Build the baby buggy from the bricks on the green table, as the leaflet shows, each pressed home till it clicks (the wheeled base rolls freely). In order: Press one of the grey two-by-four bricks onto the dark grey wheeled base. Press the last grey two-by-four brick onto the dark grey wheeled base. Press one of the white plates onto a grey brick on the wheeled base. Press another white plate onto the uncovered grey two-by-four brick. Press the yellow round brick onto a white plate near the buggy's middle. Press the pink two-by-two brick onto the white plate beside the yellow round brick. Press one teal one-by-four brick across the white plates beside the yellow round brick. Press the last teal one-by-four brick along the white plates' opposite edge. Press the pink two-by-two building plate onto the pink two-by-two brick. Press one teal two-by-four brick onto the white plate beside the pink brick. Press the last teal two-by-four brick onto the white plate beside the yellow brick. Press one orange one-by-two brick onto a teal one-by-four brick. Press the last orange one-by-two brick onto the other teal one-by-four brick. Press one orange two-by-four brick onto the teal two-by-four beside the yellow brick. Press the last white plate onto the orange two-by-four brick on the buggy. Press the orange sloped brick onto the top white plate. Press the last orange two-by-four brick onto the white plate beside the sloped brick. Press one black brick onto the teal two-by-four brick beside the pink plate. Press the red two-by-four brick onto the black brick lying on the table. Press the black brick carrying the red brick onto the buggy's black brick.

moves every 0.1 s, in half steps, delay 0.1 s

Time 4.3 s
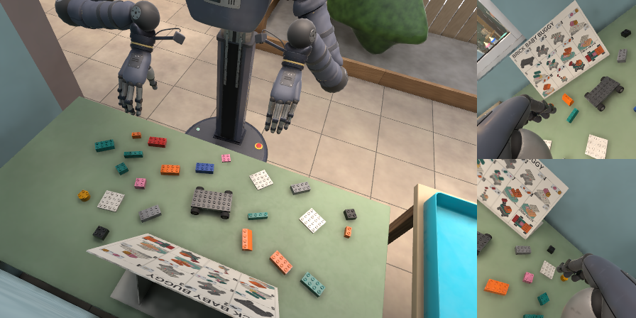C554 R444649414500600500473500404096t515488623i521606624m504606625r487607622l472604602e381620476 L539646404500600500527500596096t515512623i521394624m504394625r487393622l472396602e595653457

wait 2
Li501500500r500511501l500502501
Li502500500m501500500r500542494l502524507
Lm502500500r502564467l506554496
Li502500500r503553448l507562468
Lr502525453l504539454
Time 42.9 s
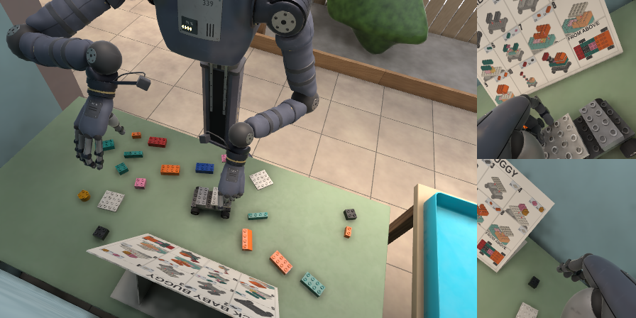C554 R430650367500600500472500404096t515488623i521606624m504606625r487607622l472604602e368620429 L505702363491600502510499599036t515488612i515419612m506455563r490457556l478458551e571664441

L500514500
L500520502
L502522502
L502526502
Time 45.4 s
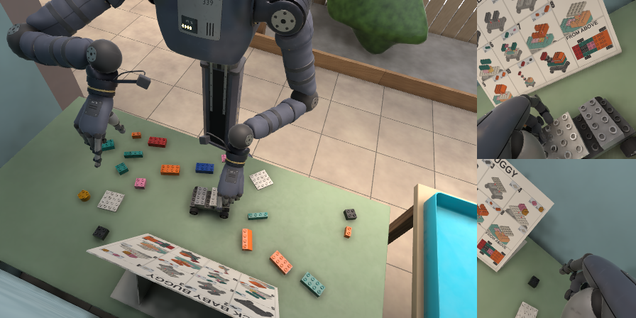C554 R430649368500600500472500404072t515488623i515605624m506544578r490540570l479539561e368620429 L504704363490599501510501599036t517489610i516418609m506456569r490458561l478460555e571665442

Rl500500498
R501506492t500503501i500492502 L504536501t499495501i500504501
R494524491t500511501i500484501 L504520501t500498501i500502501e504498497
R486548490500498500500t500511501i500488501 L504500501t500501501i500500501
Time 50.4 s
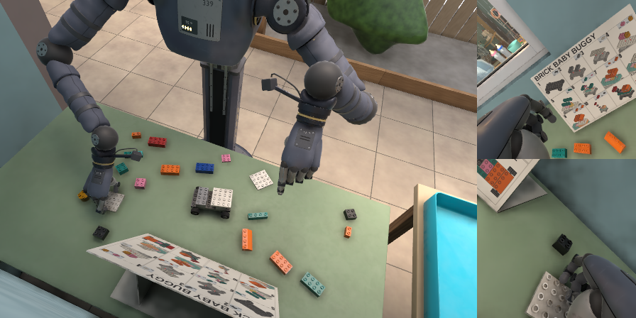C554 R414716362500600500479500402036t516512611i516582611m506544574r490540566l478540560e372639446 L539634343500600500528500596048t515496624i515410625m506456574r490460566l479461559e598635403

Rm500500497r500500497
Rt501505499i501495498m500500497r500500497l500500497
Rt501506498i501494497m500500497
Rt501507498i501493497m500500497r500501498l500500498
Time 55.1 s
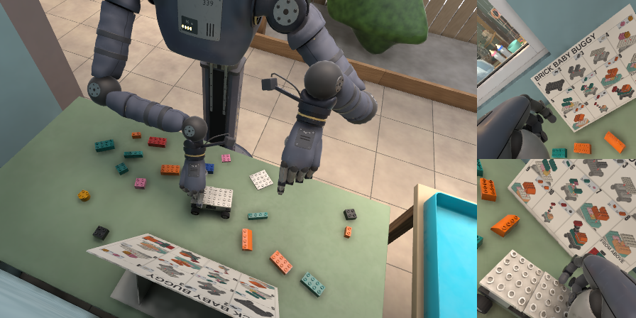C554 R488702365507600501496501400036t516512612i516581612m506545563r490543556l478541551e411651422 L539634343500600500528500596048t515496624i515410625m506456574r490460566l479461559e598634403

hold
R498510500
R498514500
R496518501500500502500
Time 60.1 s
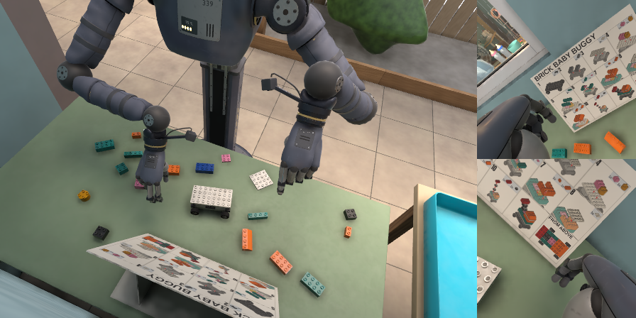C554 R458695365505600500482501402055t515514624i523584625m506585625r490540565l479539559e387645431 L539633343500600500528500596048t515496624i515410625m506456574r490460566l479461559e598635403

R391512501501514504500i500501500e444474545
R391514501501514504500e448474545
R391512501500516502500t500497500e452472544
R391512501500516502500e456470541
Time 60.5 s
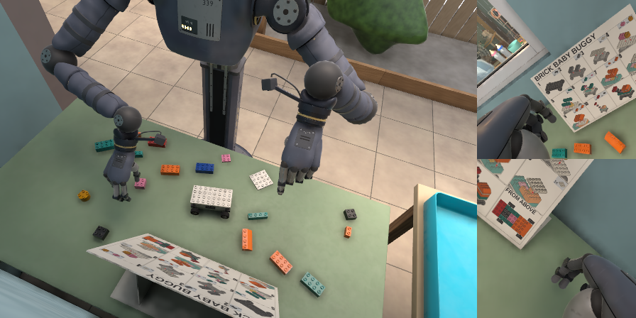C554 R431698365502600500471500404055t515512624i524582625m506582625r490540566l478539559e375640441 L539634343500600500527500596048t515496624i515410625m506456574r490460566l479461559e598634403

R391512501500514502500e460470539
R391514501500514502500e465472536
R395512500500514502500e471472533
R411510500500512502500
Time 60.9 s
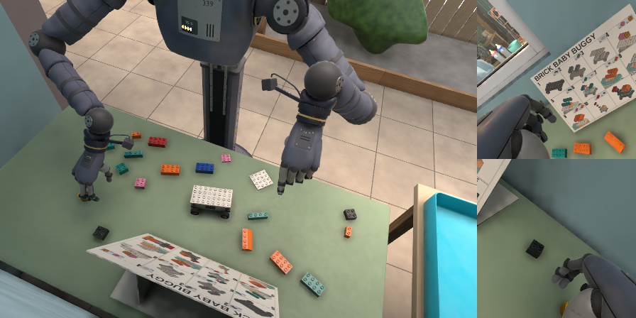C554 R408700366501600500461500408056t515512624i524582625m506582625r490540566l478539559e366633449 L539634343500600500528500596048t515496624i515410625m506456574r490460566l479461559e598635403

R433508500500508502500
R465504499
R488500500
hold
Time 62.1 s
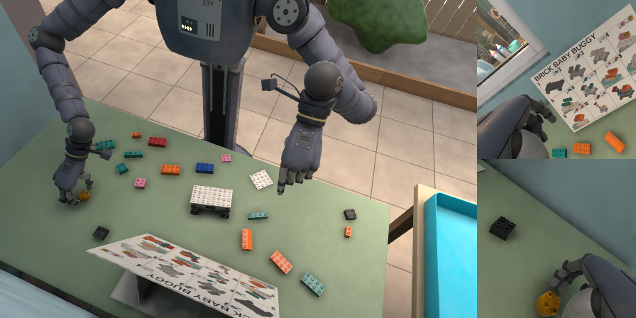C554 R392711365500600500454500411041t515519624i524574625m506575625r490540566l478539559e365633453 L539634343500600500527500596048t515496624i515410625m506456574r490460566l479461559e597634403

Ri500495500m500496500
Rt500504500i500495500m500496500
Rt500504500i500495500m500496500
Rt500504500i500495500m500496500
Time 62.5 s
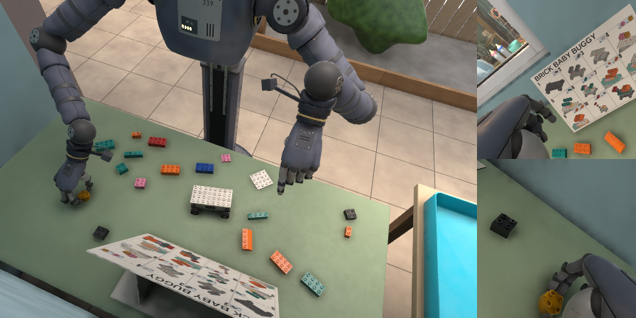C554 R392712365500600500454500411032t515522624i524568625m506570625r490540566l478539559e366634453 L539634343500600500528500596048t515496624i515410625m506456574r490460566l479461559e597634403

Rt500504500i500495500m500496500
Rt500499500i500499500m500496501
Rm500496501
R500500500500500502500t500502500i500497500m500501500
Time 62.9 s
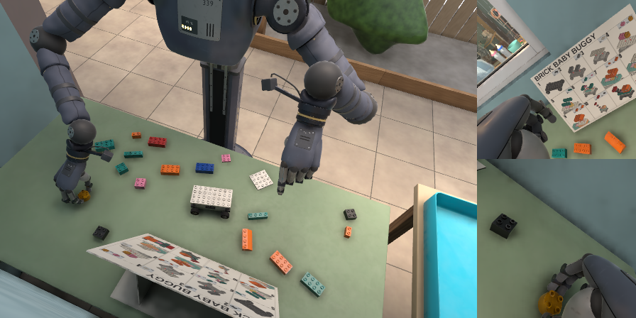C554 R392712365500600500454500411028t515524625i524566626m506567625r490540566l478539559e366634453 L539634343500600500528500596048t515496624i515410625m506456574r490460566l479461559e597634403

Rt501509499i499495499m500500499r500500499l501500499
Rt501512498i499494498m500499498r500500497l501500497
R500496502t501507499i499496499m500498499
R500474502t501507498r500500497
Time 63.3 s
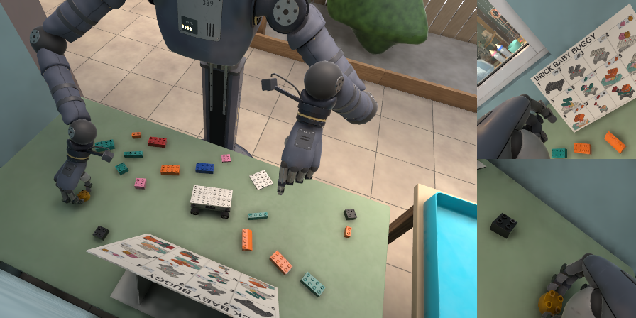C554 R393712365499600500454500411026t515525625i524565626m506566625r490540564l479539558e366634453 L539634343500600500528500596048t515496624i515410625m506456574r490460566l479461559e598634403

R506448501t501508498i499495498m500497499r500500497l500500498e484476501
R538442498500496500500i499494498l501500498e491482491
R573450499500490500500r500500497l501501498e505500481
R597466499500488500500t501509498r500500497l501501498e520516471
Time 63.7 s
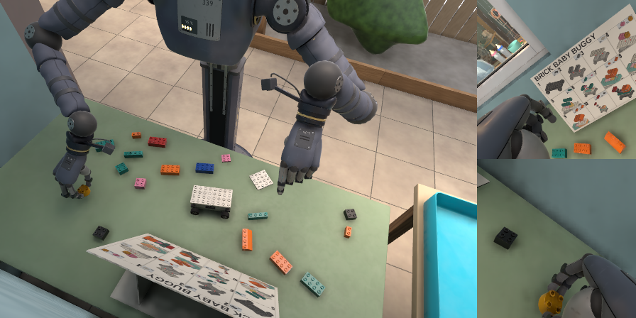C554 R398702365499600500456500410026t515525624i524565625m506566625r490540561l479539555e364631452 L539633343500600500527500596048t515496624i515410625m506456574r490460566l479461559e598634403

R605478500500490500500i499494499l500500498e529526463
R609486499500490498500t501510498r500501497l500500498e538530458
R607486499500488500500i499493498m500496499
R607488499500488500500l500501499
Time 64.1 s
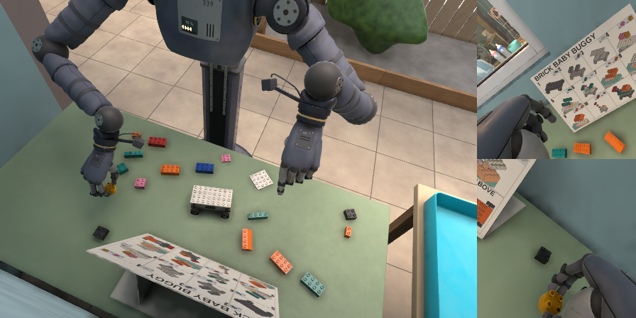C554 R420697365500600499464499407026t515525624i524565626m506566625r490540558l479540553e370636445 L539634343500600500527500596048t515496624i515410625m506456574r490460566l479461559e597635403

R609488499502488500500r500501499l500501499
R609488499502490500500t501511498e557528450
R607488499500490500500r499501499l500501499e561524450
R607490499500490500500r499501499e565522453
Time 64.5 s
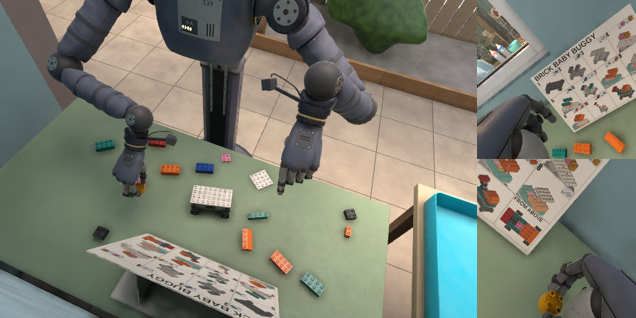C554 R441695365500600500471500404026t515525624i524565625m506566625r490541557l478541552e381643435 L539634343500600500527500596048t515496624i515410625m506456574r490460566l479461559e597635403

R607488499500488498500e570520457
R607488499500488498500r500501499e574516458
R607490499500490500500t502512497e579514459
R607492499500490500500r500501500e583512461
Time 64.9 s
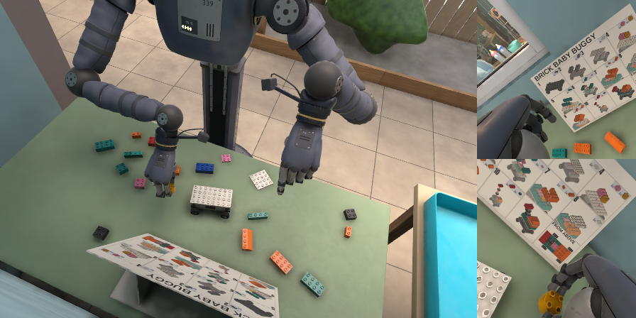C554 R464692365500600500479500402026t514525624i524565625m506566625r490542556l478542551e396647425 L539634343500600500527500596048t515496624i515410625m506456574r490460566l479461559e598634403

R609492499500488500500e583508465
R607494499500488500500e586504470
R603498500500490500500e585500476
R583512501500492498500e569502485
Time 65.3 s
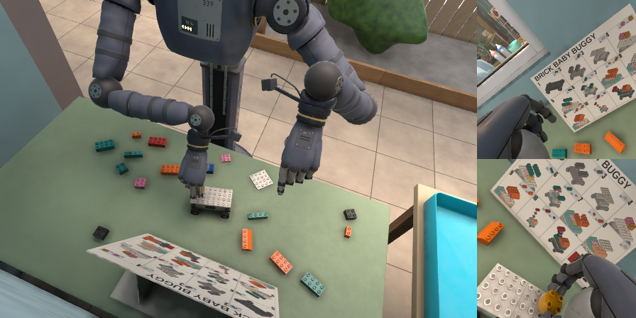C554 R490691364499600500487500401025t515525624i524565625m506566625r490543556l478542551e415649418 L539634343500600500527500596048t515496624i515410625m506456574r490460566l479461559e597634403

R557520501498494498500
R526516500500496500500
R508504501
hold
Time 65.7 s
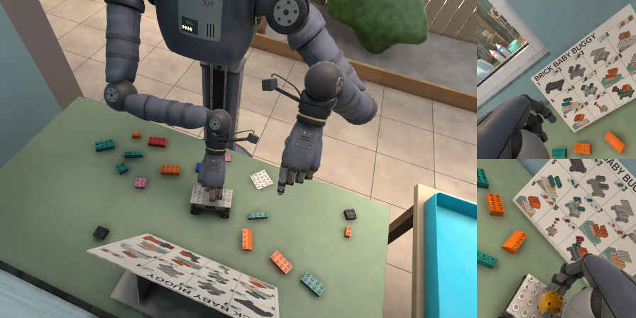C554 R501694364499600500491500400025t515525624i524565625m506566625r490543556l478542551e426649416 L539634343500600500528500596048t515496624i515410625m506456574r490460566l479461559e597635403

hold
R498506498498504498500
R500512498498508498500
R498512498500506500500
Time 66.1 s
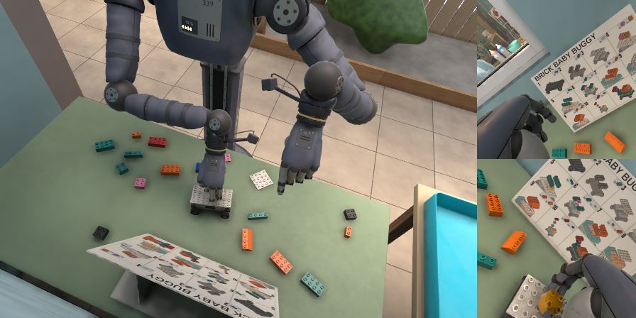C554 R500694364500600500490500400025t515525624i524565625m506566625r490543556l478542551e426649416 L539634343500600500528500596048t515496624i515410625m506456574r490460566l479461559e597635403

R500508500
R500508500
R500510500
R500508500
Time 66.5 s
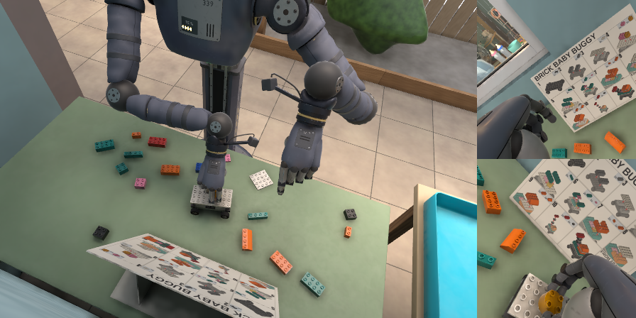C554 R500696364500600500488500401025t515525624i524565625m506566625r490543556l478542551e427650417 L539634343500600500527500596048t515496624i515410625m506456574r490460566l479461559e598635403

hold
hold
R498508500t501515497i499491498m500494498
R498512500t503528491i498484495m499488495r500500501l501500501
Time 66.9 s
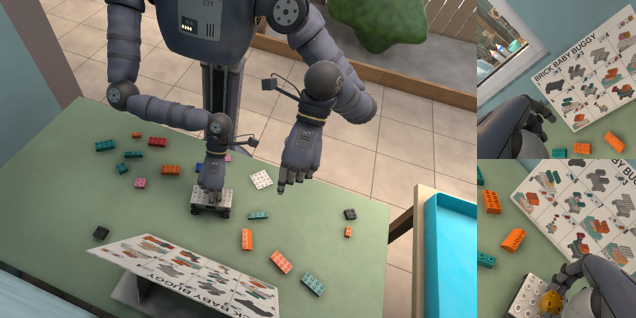C554 R500697364500600499488499401025t515525624i524565625m506566625r490543556l478542551e427650417 L539634343500600500527500596048t515496624i515410625m506456574r490460566l479461559e597635403

R498516500t505540483i497478492m499482492
R498518500t505540482
Rt505540482r500500499
Rt505540482i496479492l500500499
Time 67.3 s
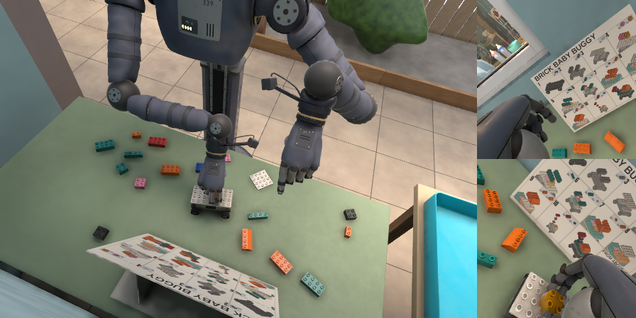C554 R501698364500600499488499401023t515526624i524564625m506564624r490543557l479542552e427651417 L539633343500600500527500596048t515496624i515410625m506456574r490460566l479461559e597635403

hold
hold
hold
R496504501t504531488i498483494m500487495
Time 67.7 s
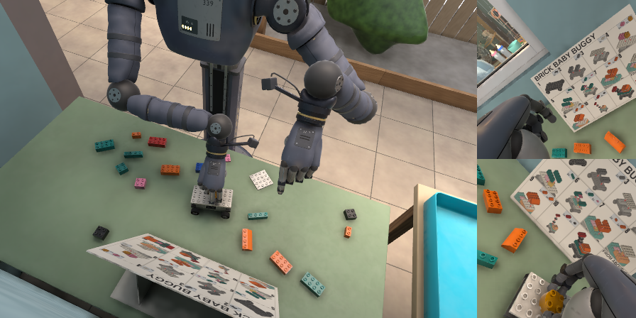C554 R501698364501600499488499401023t515527624i524564625m506565624r490543556l478542551e427651417 L539633343500600500528500596048t515496624i515410625m506456574r490460566l479461559e598635403

R496498501t501511498i499494499m500495499
R498496500t500499500i500501500m500501500
R500494500t500498500i499502500m500502500
R500488500t500497499i499503499m500503499
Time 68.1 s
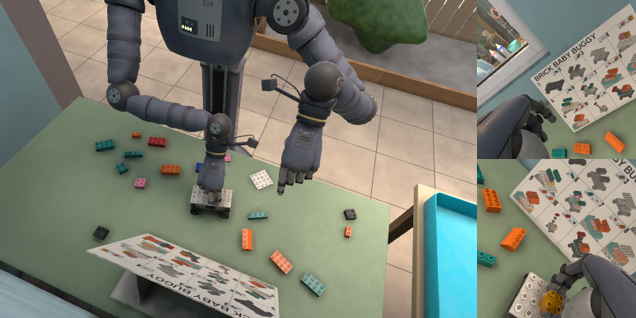C554 R500697364500600500488500401025t515525624i524565626m506566625r490543556l478542551e427651417 L539634343500600500528500596048t515496624i515410625m506456574r490460566l479461559e597635403

R500480500t500497499i500504499m500504499
R500472500t500489500i500513500m500512500r500500503l500499504e498488488
R498468500t500488500i500515500m500514501r500499504l500499503e491480479
R481468505500498500500r500498507l501498506e473482484
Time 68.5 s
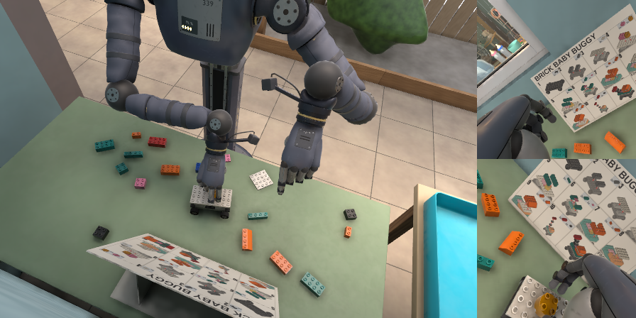C554 R500693364500600500488500401042t515518624i524574625m506574624r490543557l478541553e426650416 L539634343500600500527500596048t515496624i515410625m506456574r490460566l479461559e597634403

R455472511t500496500i500505500r500499504l500500503e453490497
R426482518500496500500r500501503l500500503e425496514
R404494523500496500500r500500502l500500502e405498527
R395504527500496500500r500500502e396496537
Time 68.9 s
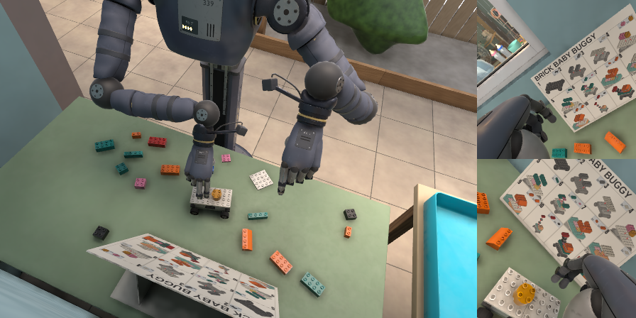C554 R489688367500600499490499401056t515511624i524582625m506582625r490542563l478540557e416647415 L539634343500600500528500596048t515496624i515410625m506456574r490460566l479461559e598634403

R397510526502496500500e397490543
R399516524502494500500r500499501l500500501e401486550
R399522524500494500500r500499501e406480555
R399528526500496502500
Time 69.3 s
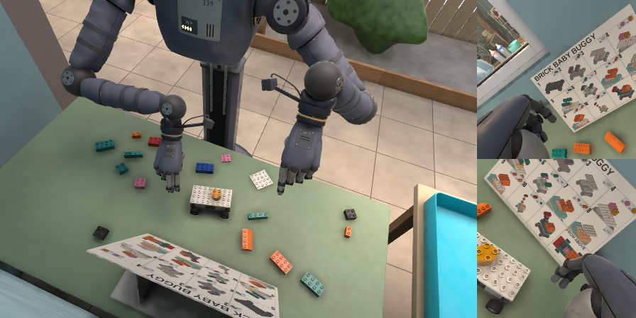C554 R467690372500600500494500400056t515511624i524582625m506582625r490541565l478540559e394645424 L539634343500600500528500596048t515496624i515410625m506456574r490460566l479461559e597635403

R400534524500496502500r500500501l501499501
R402538524500496500500r500500501
R406538523500496500500e431466564
R422532518500496500500
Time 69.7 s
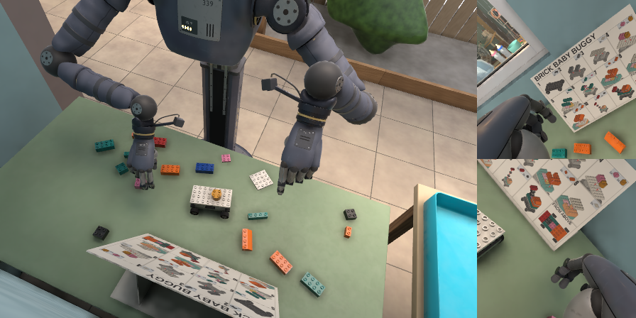C554 R445698377500600500497500400056t515511624i524582625m506582625r490540566l479539560e377640439 L539634343500600500528500596048t515496624i515410625m506456574r490460566l479461559e598635403

R441524513
R469514507
hold
R500500500
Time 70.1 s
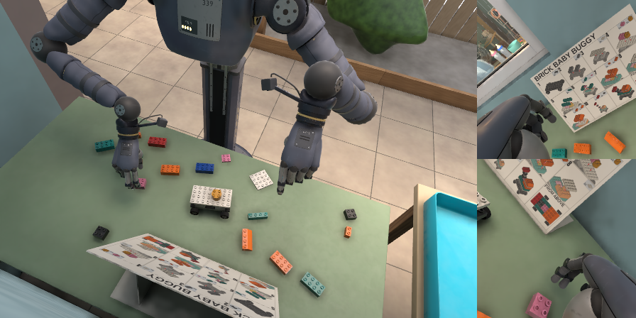C554 R435702380500600499498499400056t515511624i524582625m506582625r490540566l479539560e368635447 L539634343500600500528500596048t515496624i515410625m506456574r490460566l479461559e597635403

hold
R500504500t500505500i500496500m500496500
R500518498502498500500i500495500m500495500
R500532498t500505500i500495500
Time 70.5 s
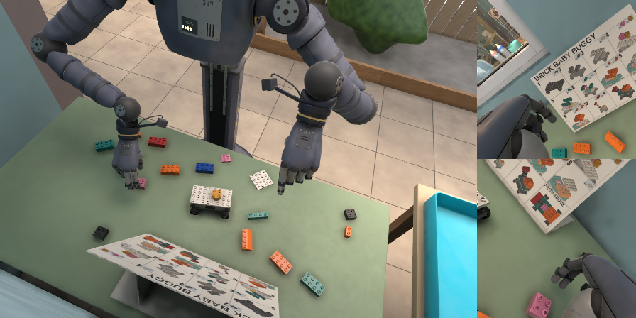C554 R435703380500600500498500400053t515513624i524581625m506581625r490540566l479539560e368635447 L539634343500600500528500596048t515496624i515410625m506456574r490460566l479461559e597635403

R500540498t500504500i500495500m500495500
R500540500t500504500i500495500m500495500
R500528500t500504500i500495500m500495500
R500514502t500503500i500495500m500495500
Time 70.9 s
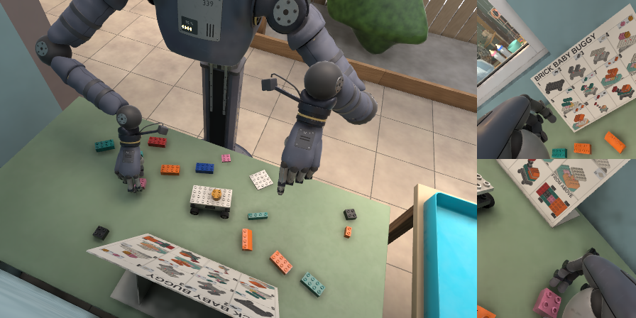C554 R435711379500600501499501400041t515518624i524574625m506574625r490540566l479539560e370638448 L539634343500600500527500596048t515496624i515410625m506456574r490460566l479461559e597635403

R500504500t500503500i500495500m500495500
Rt500503500i500495500m500495500
Rt500504500i500495500m500495500
Ri500495500m500495500
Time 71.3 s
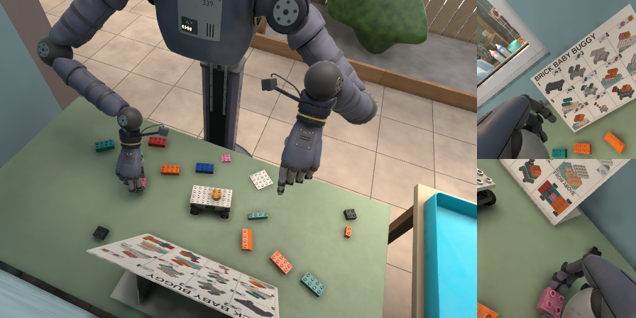C554 R435712379500600500499500400032t515522624i524568625m506568625r490540566l479539560e371639448 L539634343500600500527500596048t515496624i515410625m506456574r490460566l479461559e597635403

Rt500501500i500495500m500495500
Rt500504499i499498499m500499499
Rt501512498i499496499m500496498r500500498l500500498
Rt502521495i499493498m500494497r500500497
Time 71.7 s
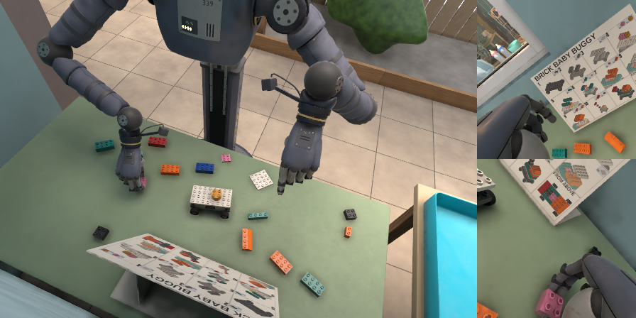C554 R435712379500600500499500400029t515522624i524565625m506566625r490540566l479539560e371639448 L539634343500600500527500596048t515496624i515410625m506456574r490460566l479461559e597635403

Rt502520495i499492498m500492497l501500497
Rt502520495i499489497m500490497r500500497l501501497
R500494500r500500497
R500472500l500500498e491484493
